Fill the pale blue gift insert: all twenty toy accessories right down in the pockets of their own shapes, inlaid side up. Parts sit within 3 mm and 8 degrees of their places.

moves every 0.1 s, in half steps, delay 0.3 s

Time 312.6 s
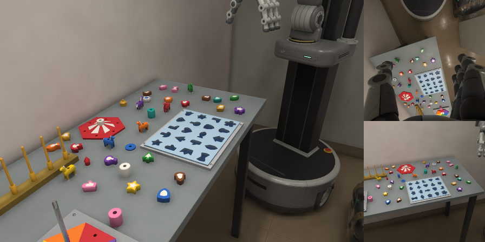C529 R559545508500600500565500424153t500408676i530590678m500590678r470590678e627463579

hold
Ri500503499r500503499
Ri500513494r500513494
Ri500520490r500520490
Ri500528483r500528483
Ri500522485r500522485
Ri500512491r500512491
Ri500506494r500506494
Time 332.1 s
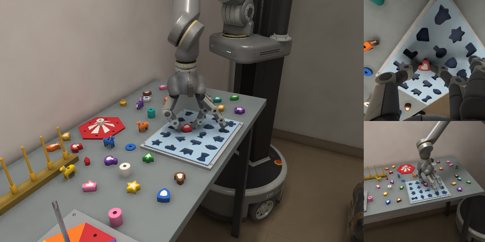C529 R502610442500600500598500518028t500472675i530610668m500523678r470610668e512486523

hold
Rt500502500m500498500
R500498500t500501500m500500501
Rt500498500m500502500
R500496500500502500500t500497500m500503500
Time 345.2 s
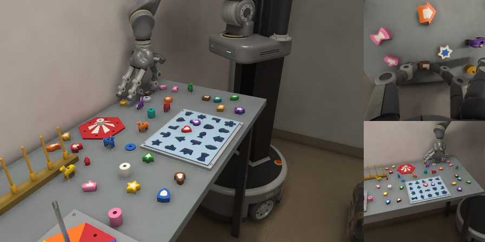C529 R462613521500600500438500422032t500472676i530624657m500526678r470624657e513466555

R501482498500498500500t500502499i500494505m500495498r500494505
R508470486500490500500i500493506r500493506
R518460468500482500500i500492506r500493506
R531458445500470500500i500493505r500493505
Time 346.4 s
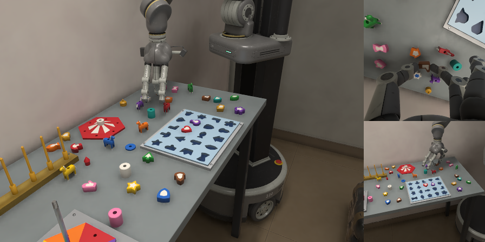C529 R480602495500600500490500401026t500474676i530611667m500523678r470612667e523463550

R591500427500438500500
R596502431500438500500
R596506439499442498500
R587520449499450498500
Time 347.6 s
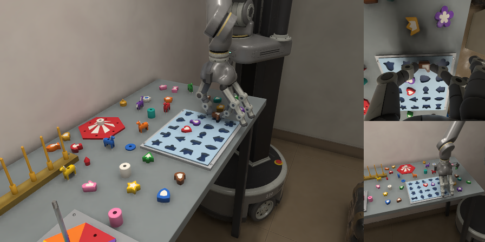C529 R527608460500600500583500444026t500474676i530611667m500523678r470611667e529470530

R500500500
hold
hold
hold
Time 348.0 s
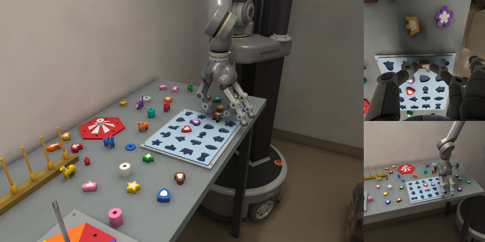C529 R527608459500600500583500444026t500474676i530611667m500523678r470611667e529470531

hold
R498502499502496501500
R499504498502494501500
R499506498
R501506498
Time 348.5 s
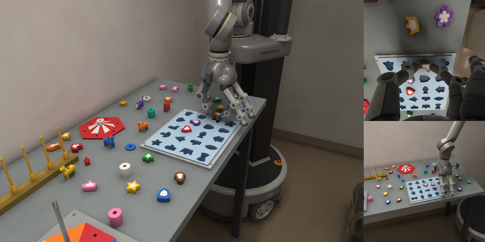C529 R527608459500600500583500444026t500474676i530611667m500523678r470611667e529470531

R500508500
R500508500
hold
hold
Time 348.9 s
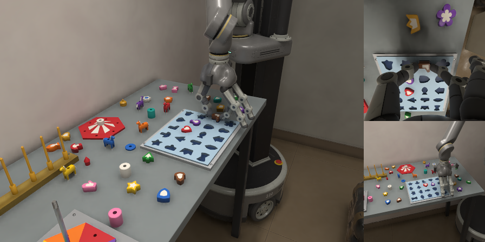C529 R527610459500600500584500446026t500474676i530611667m500523678r470611667e528471529

Rm500497499
R499498502t500501500m500499500
Rt500499500m500501500
R501496502t500498500m500502500
R506490514500510500500t500496500m500503500
R512480529500524500500t500495500m500504500
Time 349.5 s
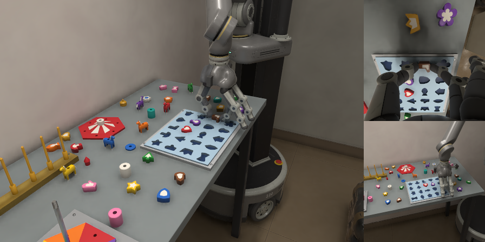C529 R527610459500600500584500446027t500474676i530611667m500524678r470611667e528472529

R516468549500540500500i500505497m500504500r500505497
R518462564500552500500i500509493r500509493
R515470576500564500500i500510492r500510492
R508486584501572498500i500508493r500508493
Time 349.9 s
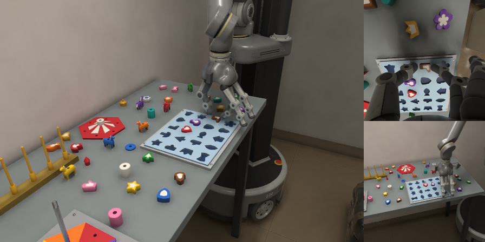C529 R528608462500600500579500439033t500471676i530611667m500527678r470611667e530469532

R497496587501574498500i500506496r500506495
R486498586500576500500
R478500585502576501500i500502499
R469502582502574499500
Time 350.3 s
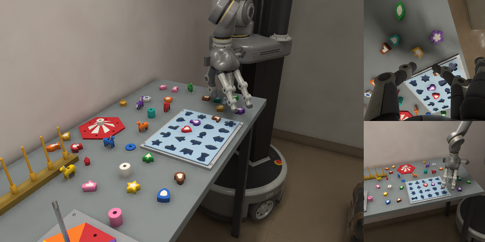C529 R531602476500600500549500413038t500468676i530620661m500529678r470620661e539460544

R464514571501564498500
R466524557502552501500
R474524538502536501500
R482516524502522501500
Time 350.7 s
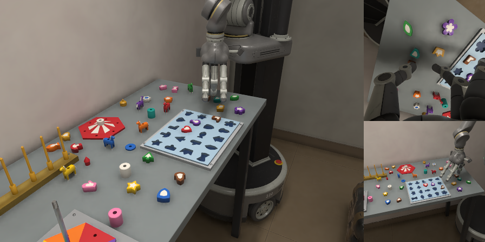C529 R527602495500600499493499400038t500468676i530625657m500530678r470624657e544455555

R490508512500510500500
R497502503
hold
hold
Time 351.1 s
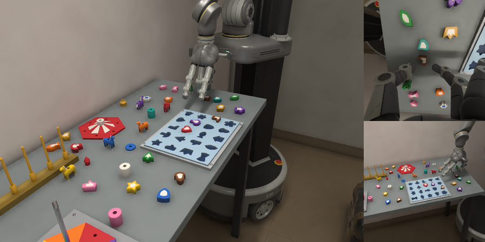C529 R521606506500600500458500409038t500468676i530625657m500530678r470624657e543455556

hold
hold
hold
R501502498t500506500m500494500
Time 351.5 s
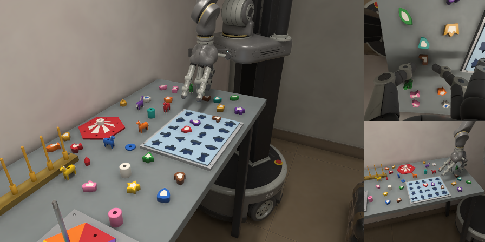C529 R520607507500600500456500410038t500468676i530624657m500530678r470624657e542455556

R503506497
R503508497502502501500t500506500
R501508498t500506500m500494500
R500510500t500506500m500494500
R499514502t500506500m500494500
R499518502t500506500m500494500
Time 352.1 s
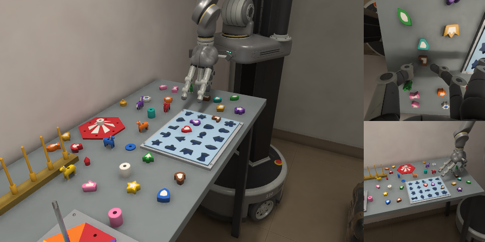C529 R520608506500600500456500410029t500472676i530624657m500525678r470624657e542455554

R500520500t500506500m500494500
R500514500t500506500m500494500
R500508500t500501500m500499500
R500504500t500503498i500499501m500494497r500497502
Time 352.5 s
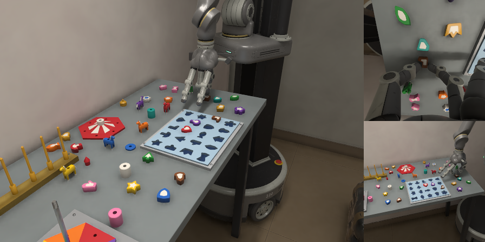C529 R520611506500600501455501411015t500480676i530624657m500518678r470624657e540457551

R499498498i500496503r500493506
R492490485i500495505r500493506
R483482468t500503499i500495504r500494505
R471472445i500493505r500493505
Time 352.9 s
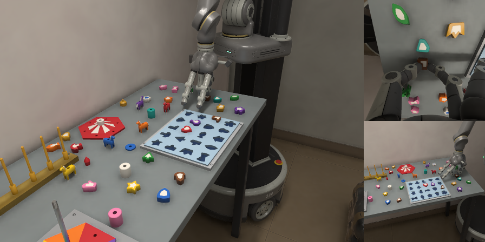C529 R520613506500600501455501411012t500482676i530624657m500517679r470624658e539457550

R460460425500502500500
R452458410i500494504r500495503
R447464400500502500500i500496503r500497502
R444480395
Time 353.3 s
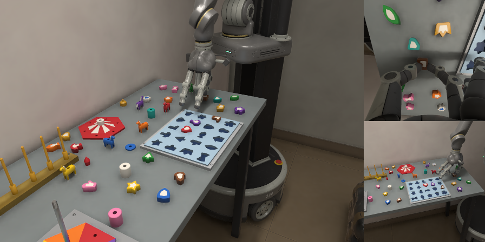C529 R518610501500600500455500411011t500481676i530619662m500516678r470617663e538458549

R444494395498502499500
R444504395498502501500
R446508398498502501500
R452520410498502501500
